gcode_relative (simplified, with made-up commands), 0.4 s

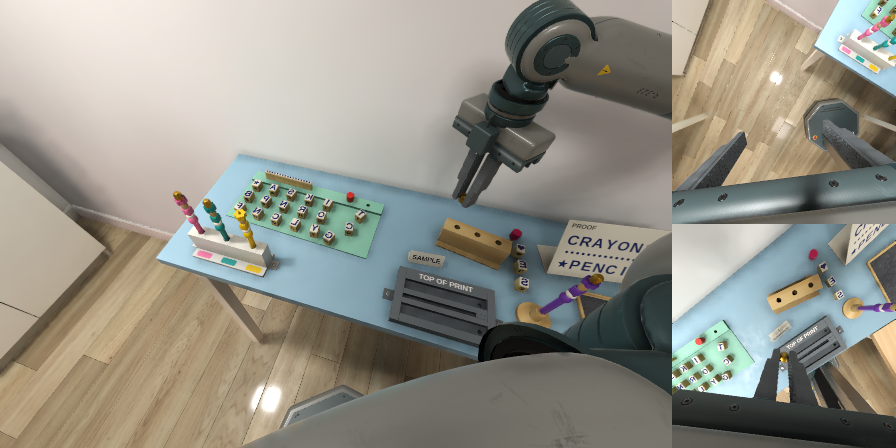R 379 -378 262, 0 -1 -100, -99 -15 0, 14. L 424 456 390, 0 0 -100, 0 -100 0, 128. Base. Camera 124 -26 651, 57 -21 -80, -35 -94 0

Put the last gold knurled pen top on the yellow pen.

T1 G91 G1 X48.7 Y103.6 Z0.0 A0.1 B0.3 C1.2 S9.3
T2 G91 G1 X0.2 Y0.7 Z-0.3
